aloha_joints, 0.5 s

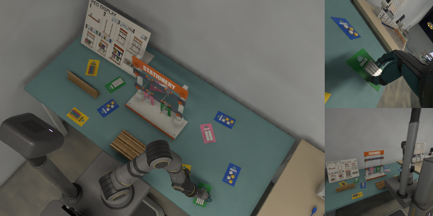R joints 28 38 -17 132 28 -28 6, 299 -313 821, 3 -9 -100, 27 -96 9, 35, tips 13 15 104, 20 63 105, 6 62 105. Torso joints 587. Base. Camera -96 -290 2453, 37 23 -90, 59 -81 4
[0.491, 0.669, -0.294, 2.308, 0.497, -0.489, 0.113, 0.43, 0.013, 0.015, 0.104, 0.020, 0.063, 0.105, 0.006, 0.062, 0.105, 0.587, 0.000, 0.000, 0.000]

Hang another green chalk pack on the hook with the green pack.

[0.036, 0.600, -0.095, 2.422, 1.228, -0.994, 0.401, 0.25, 0.014, 0.028, 0.102, 0.019, 0.056, 0.104, 0.005, 0.056, 0.103, 0.587, 0.000, 0.000, 0.000]
